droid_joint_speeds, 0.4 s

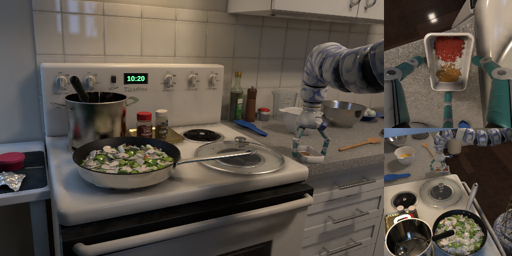R joints 101 9 -27 16 -46 -33 -79, 351 -789 20, 0 0 -100, 100 -2 0, 106, tips 0 -61 146, 53 30 147, -53 30 147. Torso joints 839. Camera 384 403 402, 31 -91 -28, -94 -33 5

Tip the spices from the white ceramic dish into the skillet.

[0.00, 0.00, 0.00, 0.00, 0.00, 0.00, 0.00, 0.45, 0.000, 0.018, 0.000, -0.013, -0.006, 0.000, 0.020, -0.011, 0.000, 0.000]
